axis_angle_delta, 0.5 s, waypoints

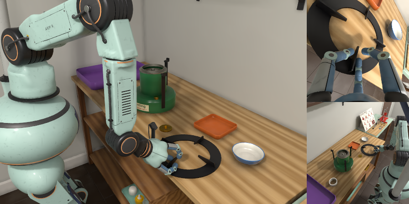R 321 -366 25, 76 2 -65, 16 -97 16, 21, tips 0 -19 146, 17 9 147, -14 11 144. Base. Camera -111 -911 593, 48 75 -44, 84 -55 -1

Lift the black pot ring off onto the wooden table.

position: 0.0 0.0 5.4; rotation: 0.98 -0.13 -0.15 0.4; gripper: 4.5; thumb: 0.0 -0.7 0.0; index: 0.6 0.4 0.0; middle: -2.0 0.5 0.4
base: 0.0 0.0 0.0
